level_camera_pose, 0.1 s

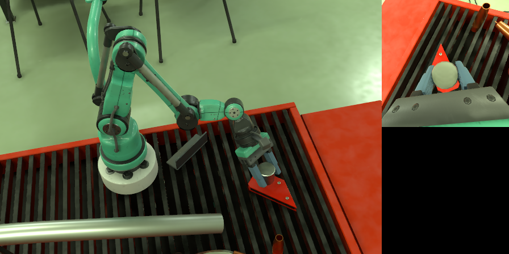R 107 902 621, 40 81 -42, -73 0 -69, 38. Camera 973, -6 76 65, 100 8 0
R527726405540581458427500431038

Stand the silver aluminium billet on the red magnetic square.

R529729404542581460431500428032
